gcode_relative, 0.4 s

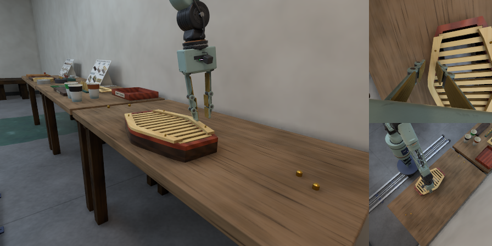R 859 -187 109, 15 -6 -99, -92 35 -16, 38. Camera 273 -741 307, 64 71 -29, 75 -66 4

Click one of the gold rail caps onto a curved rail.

G91 G1 X5.9 Y-89.9 Z13.9 A0.7 B1.8 C0.1 S28.2
